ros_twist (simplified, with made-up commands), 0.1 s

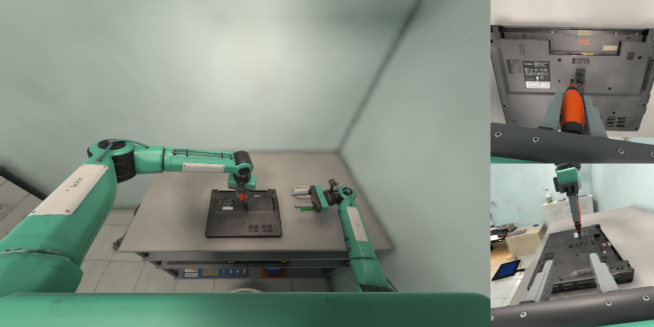R 526 -228 118, -1 99 -12, 100 1 0, 50. L 545 11 127, 0 0 -100, -15 -99 0, 26. Base. Head 0 46. Camera 136 -1 759, 69 0 -72, 0 -100 0

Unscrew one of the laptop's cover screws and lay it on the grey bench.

right_twist: {linear: {x: 0.000, y: 0.000, z: 0.000}, angular: {x: 0.00, y: 0.00, z: 0.00}}
right_gripper: {position: 0.050}
left_twist: {linear: {x: -0.004, y: 0.002, z: -0.002}, angular: {x: 0.02, y: 0.01, z: -2.25}}
left_gripper: {position: 0.000}
cmd_vel: {linear: {x: 0.000, y: 0.000}, angular: {z: 0.00}}
head: {pan: 0.00, tilt: 0.00}
